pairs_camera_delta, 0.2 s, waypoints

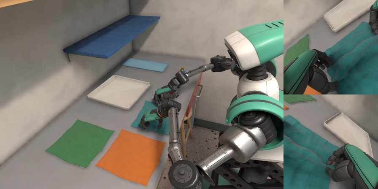R 114 62 1225, -3 87 49, -94 -19 28, 5, tips 16 38 123, 21 57 125, 5 60 125, -12 54 122, -27 56 110. L 61 160 1052, 7 76 65, 89 25 -39, 49, tips 15 -15 124, 21 -79 125, 4 -79 125, -13 -80 122, -28 -82 110. Base. Camera 760, -5 -83 -56

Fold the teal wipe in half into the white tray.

R: position x=+0 y=+1 z=+1 rotation rx=+0.0 ry=+0.1 rz=-0.1 grip=+1 thumb thumb_x=+0 thumb_y=+0 thumb_z=+0 index index_x=+0 index_y=+0 index_z=+0 middle middle_x=+0 middle_y=+1 middle_z=+0 ring ring_x=+0 ring_y=+0 ring_z=+0 little little_x=+0 little_y=+0 little_z=+0 | L: position x=+0 y=+7 z=+5 rotation rx=-0.1 ry=+0.0 rz=+0.0 grip=+8 thumb thumb_x=+0 thumb_y=+6 thumb_z=+0 index index_x=+0 index_y=-5 index_z=+0 middle middle_x=+0 middle_y=-5 middle_z=+0 ring ring_x=+0 ring_y=-5 ring_z=+0 little little_x=+0 little_y=-5 little_z=-1 | base forward=+0 left=+0 turn_left=+0.0
